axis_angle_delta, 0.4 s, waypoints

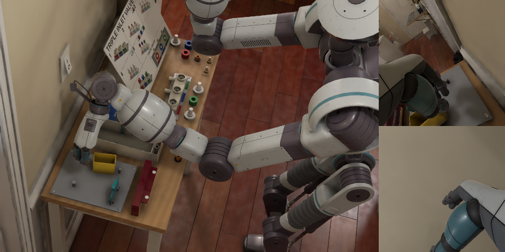R 721 -100 657, 69 72 -9, 72 -69 7, 119, tips 21 -14 152, 30 130 154, 6 130 155. L 801 164 79, 0 0 -100, -13 -99 0, 6, tips 21 -45 153, 33 -71 155, 9 -71 155. Camera 574 1358 1775, -5 -63 -78, -99 -8 12

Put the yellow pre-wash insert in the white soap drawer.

right position: 0.0 0.0 0.0; thumb: 0.0 0.0 0.0
left position: -0.7 0.0 2.5; rotation: -0.01 -0.04 1.00 2.3; gripper: 3.9; thumb: 0.0 1.8 0.0; index: 0.0 -1.8 0.0; middle: 0.0 -1.8 0.0
